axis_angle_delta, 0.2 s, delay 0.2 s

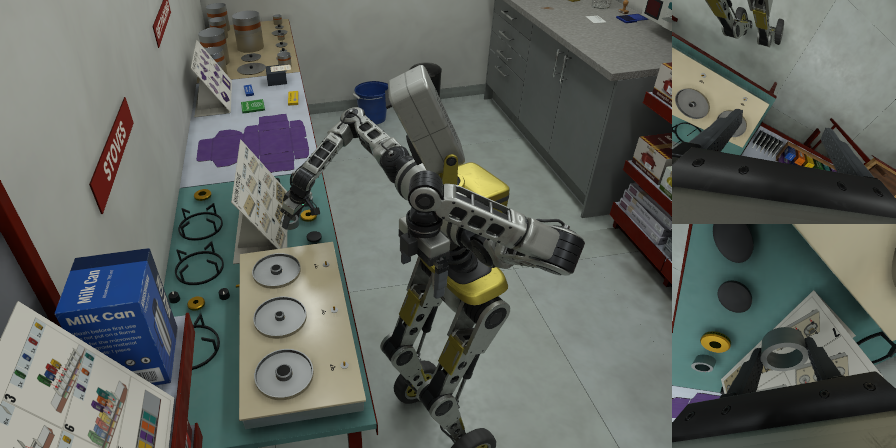R 329 -476 121, 19 -32 -93, 86 52 0, 57. L 330 311 490, 0 0 -100, 0 100 0, 110. Base. Camera 832 1004 1285, -33 -72 -61, -89 46 -6

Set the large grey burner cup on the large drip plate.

right position: 4.2 8.4 1.4; rotation: 0.00 0.00 1.00 17.3; gripper: 4.7
left position: 0.0 0.0 0.0
base: 0.0 0.0 0.0
